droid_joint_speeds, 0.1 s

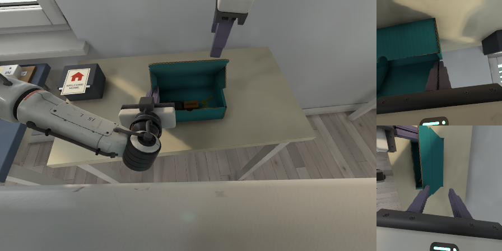R joints 127 23 -113 99 -74 71 -15, 509 -76 257, 31 2 -95, 95 -9 31, 56. L joints 78 25 -119 125 -1 -100 116, 497 97 97, 92 4 -38, -4 100 1, 2. Torso joints 335. Base. Head -1 60. Camera 136 -1 506, 50 -1 -87, -2 -100 0

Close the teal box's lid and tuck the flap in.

[-0.18, -0.41, 0.11, -0.22, 0.09, 0.08, -0.23, 0.57, 0.00, 0.00, 0.00, 0.00, 0.00, 0.00, 0.00, 1.00, -0.001, 0.000, 0.000, 0.00, 0.00, 0.00]
